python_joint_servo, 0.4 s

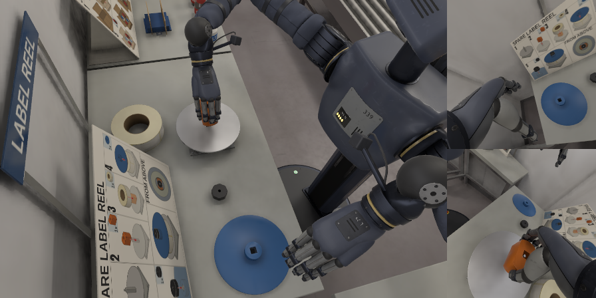R joints 125 71 -118 113 127 -63 -44, 437 -248 135, -1 0 -100, 22 98 0, 67, tips 15 6 125, 21 86 125, 4 89 125, -12 85 121, -27 84 109. L joints 122 60 -83 120 89 -93 59, 456 231 284, 0 0 -100, -100 0 0, 96, tips 15 12 123, 21 -106 124, 4 -106 125, -13 -107 122, -28 -104 102. Torso joints 640. Base. Camera 702 268 833, -28 -45 -85, -89 45 6
right.servo_j([2.176, 1.246, -2.061, 1.971, 2.209, -1.093, -0.771])
right.gripper.move(0.067)
right.move_thumb(0.015, 0.006, 0.125)
right.move_index(0.021, 0.086, 0.125)
right.move_middle(0.004, 0.089, 0.125)
right.move_ring(-0.012, 0.085, 0.121)
right.move_little(-0.027, 0.084, 0.109)
left.servo_j([2.132, 1.051, -1.453, 2.087, 1.556, -1.629, 1.035])
left.gripper.move(0.096)
left.move_thumb(0.015, 0.012, 0.123)
left.move_index(0.021, -0.106, 0.124)
left.move_middle(0.004, -0.106, 0.125)
left.move_ring(-0.013, -0.107, 0.122)
left.move_little(-0.028, -0.104, 0.102)
torso.move(0.640)
base.move(0.000, 0.000, 0.000)

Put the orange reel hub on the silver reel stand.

right.servo_j([2.117, 1.252, -2.110, 1.992, 2.166, -1.005, -0.806])
right.gripper.move(0.051)
right.move_thumb(0.016, 0.034, 0.122)
right.move_index(0.020, 0.073, 0.125)
right.move_middle(0.005, 0.080, 0.124)
right.move_ring(-0.012, 0.082, 0.121)
left.servo_j([2.134, 1.051, -1.452, 2.086, 1.558, -1.631, 1.034])
torso.move(0.639)
